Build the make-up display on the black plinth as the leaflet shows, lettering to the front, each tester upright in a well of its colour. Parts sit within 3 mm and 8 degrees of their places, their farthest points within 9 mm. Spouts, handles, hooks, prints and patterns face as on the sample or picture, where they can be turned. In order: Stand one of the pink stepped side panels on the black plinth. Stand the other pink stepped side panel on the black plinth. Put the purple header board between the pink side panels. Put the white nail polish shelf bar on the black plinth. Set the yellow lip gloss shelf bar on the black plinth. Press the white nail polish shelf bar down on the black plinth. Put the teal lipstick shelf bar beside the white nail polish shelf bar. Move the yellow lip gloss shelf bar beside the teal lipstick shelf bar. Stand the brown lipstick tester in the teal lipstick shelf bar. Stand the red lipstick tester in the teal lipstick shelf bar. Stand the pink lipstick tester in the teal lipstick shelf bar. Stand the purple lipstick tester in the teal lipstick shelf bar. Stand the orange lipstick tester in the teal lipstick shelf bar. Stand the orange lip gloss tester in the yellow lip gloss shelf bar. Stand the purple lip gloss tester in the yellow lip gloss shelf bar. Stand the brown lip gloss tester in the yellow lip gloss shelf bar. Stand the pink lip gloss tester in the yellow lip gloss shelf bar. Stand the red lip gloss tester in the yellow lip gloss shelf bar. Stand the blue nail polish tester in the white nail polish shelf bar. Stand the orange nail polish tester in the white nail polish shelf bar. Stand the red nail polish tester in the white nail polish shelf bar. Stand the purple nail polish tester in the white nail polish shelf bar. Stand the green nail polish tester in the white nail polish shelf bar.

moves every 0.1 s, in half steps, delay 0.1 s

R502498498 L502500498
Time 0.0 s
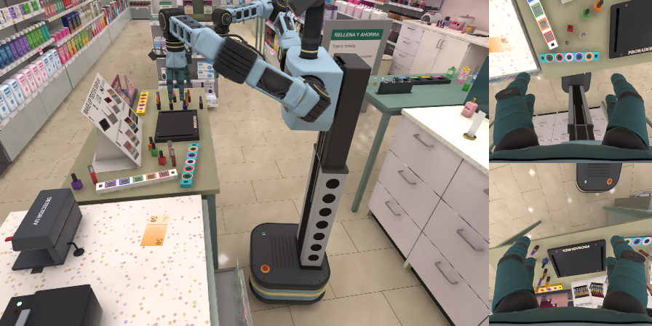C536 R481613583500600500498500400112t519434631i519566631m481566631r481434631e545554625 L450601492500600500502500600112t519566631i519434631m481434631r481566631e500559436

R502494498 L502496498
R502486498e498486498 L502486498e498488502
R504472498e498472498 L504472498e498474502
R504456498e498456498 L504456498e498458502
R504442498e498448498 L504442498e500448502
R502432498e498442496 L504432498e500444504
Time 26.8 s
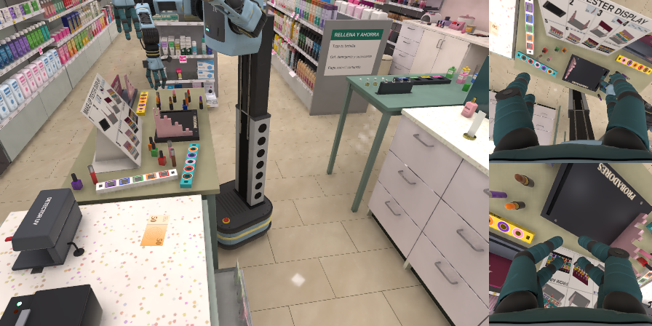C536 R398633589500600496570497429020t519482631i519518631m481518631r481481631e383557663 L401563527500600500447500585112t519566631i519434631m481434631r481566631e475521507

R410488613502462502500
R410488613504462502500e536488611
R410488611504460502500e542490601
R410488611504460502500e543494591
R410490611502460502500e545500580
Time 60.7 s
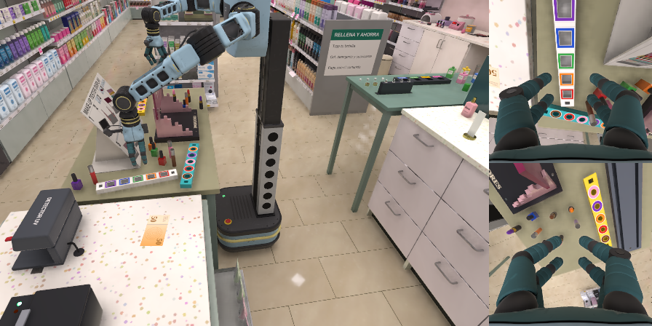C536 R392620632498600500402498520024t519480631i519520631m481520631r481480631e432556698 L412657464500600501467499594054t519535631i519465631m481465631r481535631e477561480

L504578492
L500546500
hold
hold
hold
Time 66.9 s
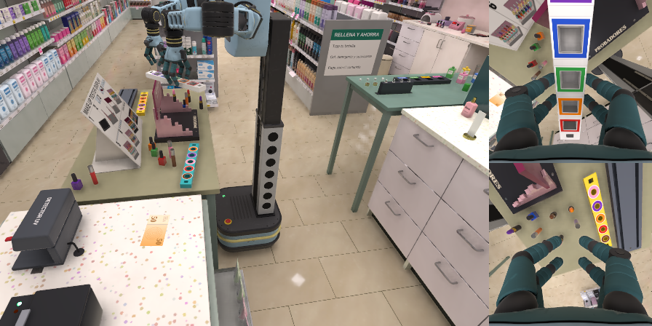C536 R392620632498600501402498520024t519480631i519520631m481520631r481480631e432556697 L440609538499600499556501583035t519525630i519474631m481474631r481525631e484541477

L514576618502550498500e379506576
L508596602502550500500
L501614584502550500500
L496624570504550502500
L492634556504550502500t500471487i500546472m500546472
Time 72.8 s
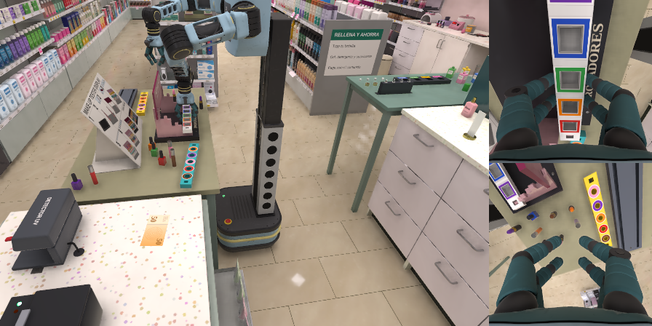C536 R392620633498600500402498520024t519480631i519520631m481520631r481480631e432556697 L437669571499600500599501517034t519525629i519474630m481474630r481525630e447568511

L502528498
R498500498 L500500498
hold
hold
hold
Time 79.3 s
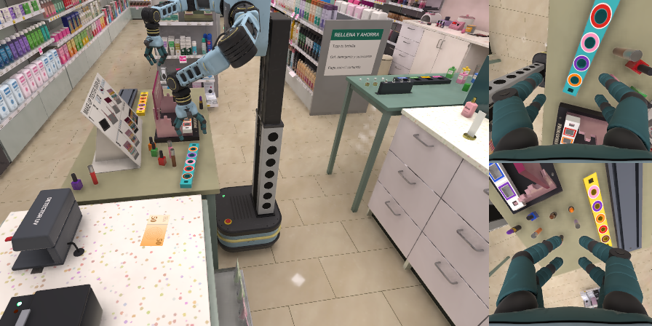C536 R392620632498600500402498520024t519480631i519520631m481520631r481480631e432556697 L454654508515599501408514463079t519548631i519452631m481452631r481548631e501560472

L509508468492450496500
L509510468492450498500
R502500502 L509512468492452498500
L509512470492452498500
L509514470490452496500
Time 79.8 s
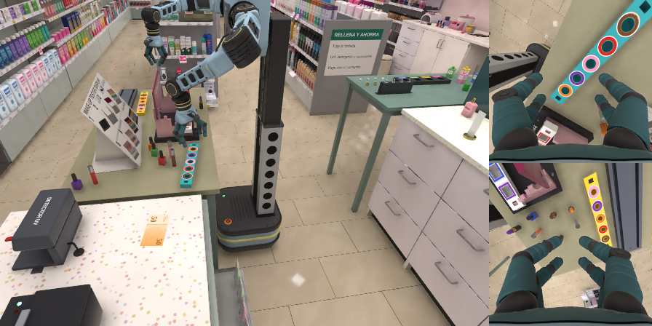C536 R392620632498600500402498520024t519480631i519520631m481520631r481480631e432556697 L455656501517599501427513433079t519548631i519452631m481452631r481548631e504560472

L507514470490452496500
L507518472490452496500
L507520474490450498500
L507524476490450498500
L507526478490452498500
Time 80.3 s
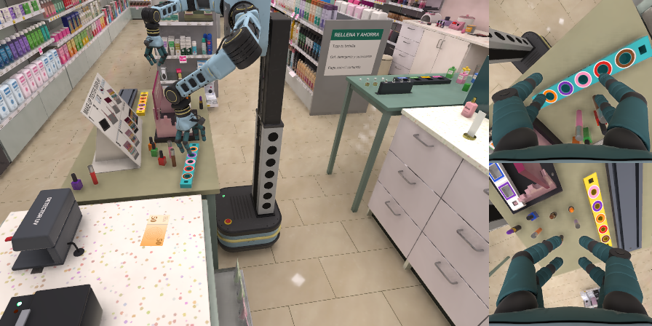C536 R392620632498600500402498520024t519480631i519520631m481520631r481480631e432556697 L456660494519598501459508409079t519548631i519452631m481452631r481548631e504561472

L507528482490452498500
L506530486490452498500
L504528490492454498500e474506503
L504528494492458498500
L502522496492466498500
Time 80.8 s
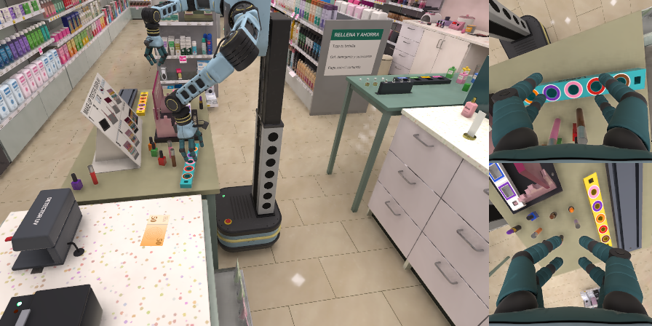C536 R392620632498600500402498520024t519480631i519520631m481520631r481480631e432556697 L457667491520598501490503400079t519548631i519452631m481452631r481548631e501562473

L502518498494472498500
hold
hold
hold
hold
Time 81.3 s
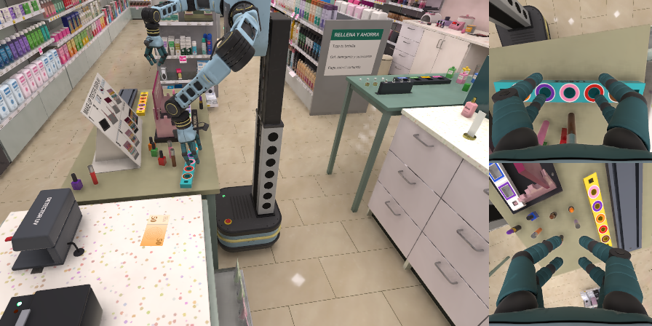C536 R392620632498600500402498520024t519480631i519520631m481520631r481480631e432556697 L457669490521598501503500400079t519548631i519452631m481452631r481548631e499563473

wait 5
L502514504
L500528506
L500538506
L500540504
L502530502
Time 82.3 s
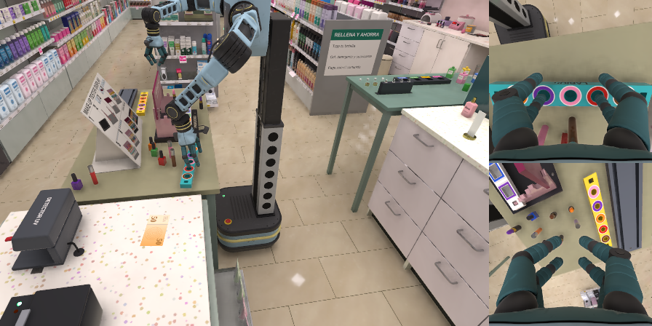C536 R392620632498600500402498520024t519480631i519520631m481520631r481480631e432556697 L457673491521598501503500400079t519548631i519452631m481452631r481548631e497564474

L504520502t500494500i500506500m500506500r500494500
L502510502
Lt500494500r500494500
Lt500499500i500502500m500502500r500498500
Lt500492500i500512500m500513500r500486500
L502500502t500484499i500525497m500526497r500473497
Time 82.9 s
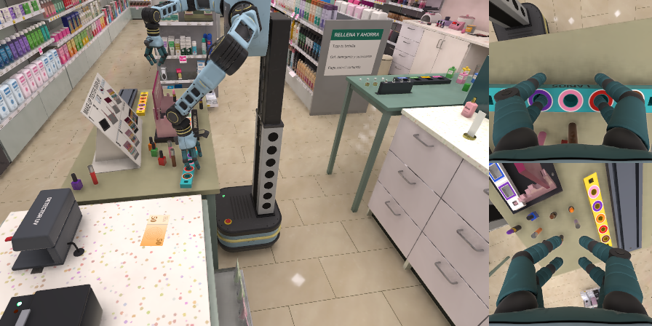C536 R392620632498600500402498520024t519480631i519520631m481520631r481480631e432556697 L457677491521598501503500400068t519542631i519457631m481457631r481544631e494566474

Lt500478497i500533493m500535493r500464493
Lt500504500i500494500m500502500r500497500
Lt500512501m500502500r500497500
Lr500496500
Lm500504500r500494500
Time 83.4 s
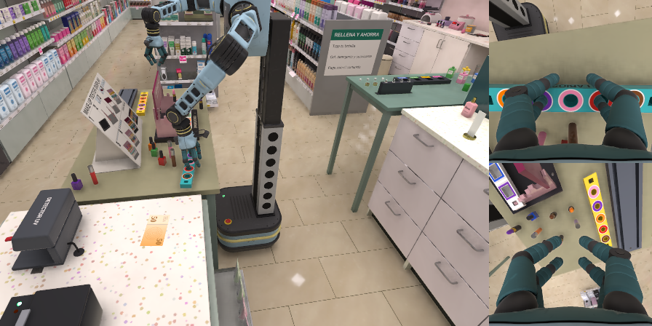C536 R392620632498600500402498520024t519480631i519520631m481520631r481480631e432556697 L457677491521598501503500400047t519534631i519471630m481457631r481544631e494566474

hold
Lm500505500r500493500
R502496502500496500500t500487500i500513500m500513500r500487500 L502490500m500506500r500492500
R500488502500490500500t500475500i500525500m500524500r500475500 L502474500
R494490504500480500500t500474500i500526500m500526500r500474500 L502446496498498500500m500507500r500491500
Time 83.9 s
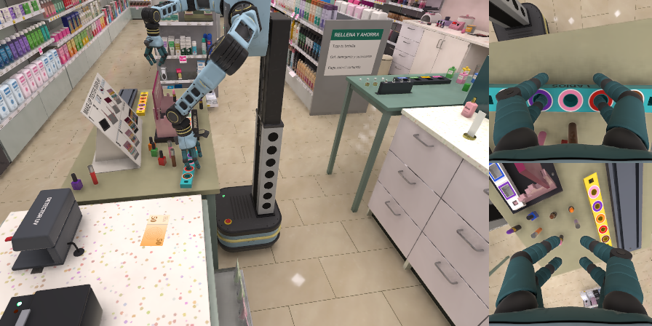C536 R392620632498600500402498519035t519474631i519525631m481525631r481475631e432556697 L457677491521598501503500400063t519540631i519461631m481457631r481543631e494566474

R486500504500470502500i500519500m500519500r500481500 L502416494
R480516507500462502500 L500388490500496502500m500508500r500490500
R476530507500456502500 L500372492
R474540509500452502500 L494362500500496500500m500509500r500489500
R474544509500450502500 L489360516500496498500m500510500
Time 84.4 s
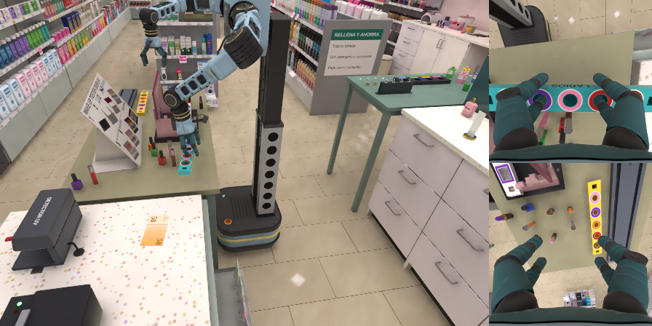C536 R388622633498600500400498496079t519452631i519547631m481548631r481453631e431557697 L457658489520598501505500400063t519540631i519461631m481457631r481542631e505560472

R476546507502448502500 L481372541500496498500r500489500
R478546507502448502500 L472392569500496498500m500511500r500489500
R478546507502448504500 L465424597500496500500m500512499r500488500
R478548507500450502500 L460460617500496500500
R478548507500450502500e491512484 L458486630502496500500m500513499e396496508
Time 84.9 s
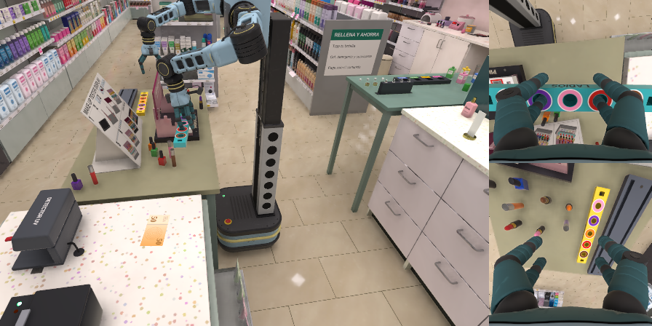C536 R383632634497600500408497460079t519452631i519548631m481548631r481452631e430560694 L452636501520598501508500400063t519540631i519461631m481457631r481542631e509557472

R478548507500450502500 L459502636502494500500r500487499
R476546507500448504500 L457506638m500514499
R478546507502448504500 L457504638502494500500r500486499
R478546507502448504500 L457500638m500515499
R480546507502448502500 L455494638502496500500r500485499
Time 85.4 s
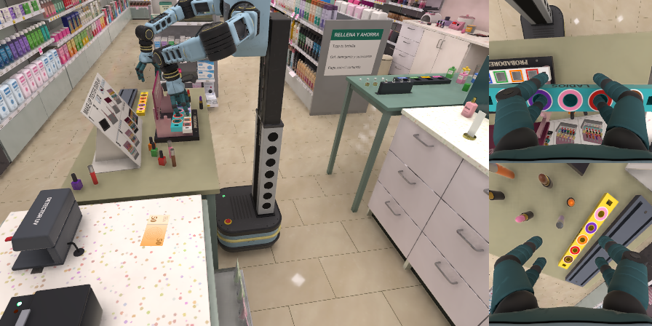C536 R378642635495600499429496430079t519452631i519548631m481548631r481452631e429563691 L443636527521598502511499401063t519540631i519461631m481457631r481542631e486557475

R480546505502448502500 L457494638502496500500e380504568
R478546507502450502500 L457496640502494502500m500516499r500484499
R478546505502450504500 L459510636502494502500
R478546505502450504500 L465532631m500517499r500484498
R480548505502448504500e491518470 L474554621502496502500r500483498
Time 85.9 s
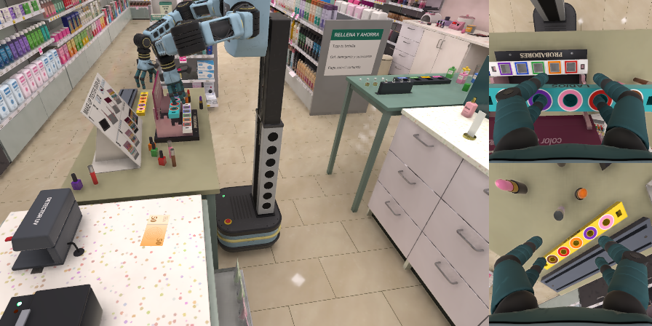C536 R373652636495600499458497409079t519452631i519548631m481548631r481452631e427568687 L433636555521598502514499401063t519540631i519461631m481457631r481542631e462559489

R480546505502448504500 L484574609502496502500m500518499
R482546505502448504500 L491576586502496502500r500483498
R484548505504450504500 L496566562m500519498r500482498
R486548502504450504500 L499546538
R488546500504452504500 L501526518m500520498
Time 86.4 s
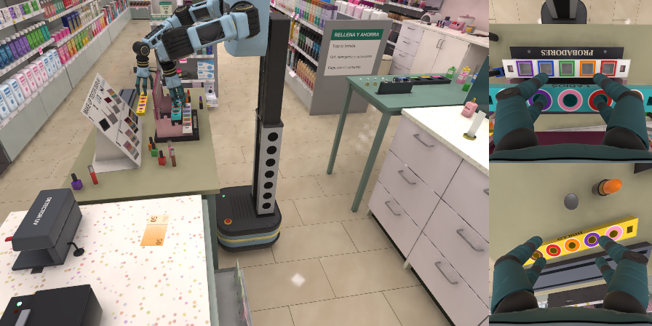C536 R368662637493600499494498400079t519452631i519548631m481548631r481452631e426572682 L430650574521598503516500401063t519540631i519461631m481457631r481542631e450567507

R490540500502458502500 Lr500481498
R496532500502466502500 Lm500521498
R500520500502478502500 L502500500
R502510500 Lr500480497
Lm500522497
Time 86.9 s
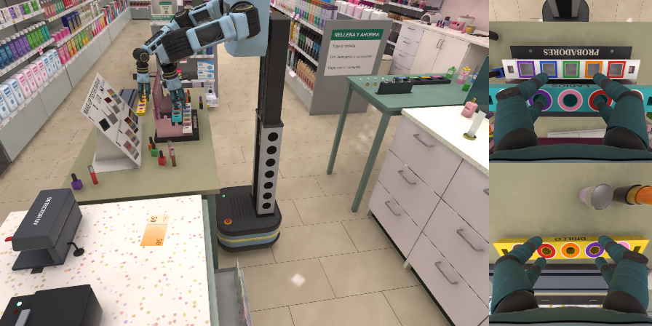C536 R366669637492600498519500402079t519452631i519548631m481548631r481452631e426577677 L430652575520598504517500401063t519540631i519461631m481458631r481542631e449570509

hold
Lm500523497r500479497
hold
Lm500523497
L500502496r500478497
L500506496500498502500m500524497
L500510496r500477497
L500512496
